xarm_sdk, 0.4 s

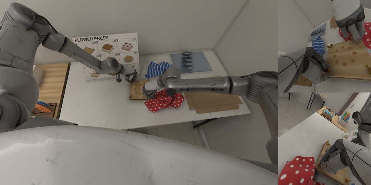R 467 14 53, 0 -1 -100, -13 99 -1, 0, tips 18 45 133, 25 53 134, 10 58 136, -11 47 60. L 564 158 54, -1 0 -100, -66 75 0, 11, tips 16 -37 134, 26 -64 136, 7 -64 135, -11 -44 71. Base. Camera 120 13 735, 46 9 -88, 19 -98 0
right.set_servo_cartesian([466.9, 14.2, 53.0, -179.7, 0.1, -172.4])
right.set_gripper_position(0)
right.move_thumb(17.7, 45.1, 133.4)
right.move_index(25.1, 52.9, 134.5)
right.move_middle(9.8, 57.5, 135.6)
right.move_ring(-11.2, 46.6, 60.5)
left.set_servo_cartesian([564.0, 158.2, 53.5, 179.9, -0.4, -138.7])
left.set_gripper_position(89)
left.move_thumb(16.3, -36.8, 134.2)
left.move_index(25.5, -63.8, 135.5)
left.move_middle(6.8, -63.9, 135.3)
left.move_ring(-10.6, -43.6, 71.2)
base.move(0.0, 0.0, 0.0)

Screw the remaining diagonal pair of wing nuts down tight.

right.set_servo_cartesian([466.7, 14.4, 51.1, -179.9, 0.0, -172.3])
right.move_thumb(20.7, 73.1, 120.2)
right.move_index(21.8, 41.5, 129.2)
right.move_middle(5.0, 42.4, 126.8)
right.move_ring(-11.2, 46.5, 60.4)
left.set_servo_cartesian([564.2, 157.1, 53.8, 180.1, -0.2, -147.2])
left.set_gripper_position(0)
left.move_thumb(17.1, -40.2, 134.2)
left.move_index(25.6, -57.1, 135.6)
left.move_middle(6.8, -57.6, 135.4)
left.move_ring(-10.6, -43.6, 70.6)
